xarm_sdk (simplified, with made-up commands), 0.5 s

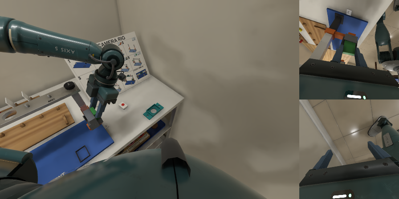R 137 -355 429, 0 -1 -100, -66 76 -1, 110. L 339 246 967, -35 38 -86, -63 -77 -9, 35. Base. Head 9 49. Camera 107 12 1328, 65 10 -75, 15 -99 0
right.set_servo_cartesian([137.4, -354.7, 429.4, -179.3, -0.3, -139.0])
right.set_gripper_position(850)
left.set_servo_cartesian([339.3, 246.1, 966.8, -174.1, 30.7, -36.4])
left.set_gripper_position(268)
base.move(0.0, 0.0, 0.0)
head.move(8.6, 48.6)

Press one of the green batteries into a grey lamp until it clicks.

right.set_servo_cartesian([137.6, -354.9, 429.6, -179.4, -0.3, -139.1])
left.set_servo_cartesian([342.3, 249.0, 957.4, -179.8, 30.3, -39.3])
left.set_gripper_position(2)
base.move(0.1, 0.0, 0.0)
head.move(8.7, 48.6)
